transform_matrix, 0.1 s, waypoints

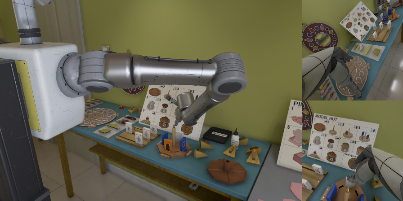R 615 -270 141, 11 44 -89, 99 -13 6, 11, tips 15 31 134, 16 70 135, 7 47 80, -11 43 71. L 497 402 223, 0 0 -100, -82 57 0, 104, tips 9 10 133, 25 -112 135, 6 -113 135, -11 -113 131. Base. Camera -396 -704 650, 81 48 -33, 50 -87 -3
right matrix: 0.087 0.990 0.114 0.615 0.887 -0.129 0.444 -0.270 0.454 0.062 -0.889 0.141; gripper: 0.011; thumb: 0.015 0.031 0.134; index: 0.016 0.070 0.135; middle: 0.007 0.047 0.080; ring: -0.011 0.043 0.071
left matrix: -0.575 -0.818 -0.003 0.497 -0.818 0.575 0.001 0.402 0.001 0.003 -1.000 0.223; gripper: 0.104; thumb: 0.009 0.010 0.133; index: 0.025 -0.112 0.135; middle: 0.006 -0.113 0.135; ring: -0.011 -0.113 0.131
base: 0.000 0.000 0.000

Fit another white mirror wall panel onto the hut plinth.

right matrix: 0.083 0.991 0.100 0.628 0.884 -0.120 0.451 -0.202 0.460 0.051 -0.887 0.135; thumb: 0.015 0.032 0.134; middle: 0.007 0.047 0.079; ring: -0.011 0.044 0.071
left matrix: -0.575 -0.818 0.003 0.498 -0.818 0.575 -0.003 0.403 0.001 -0.004 -1.000 0.222
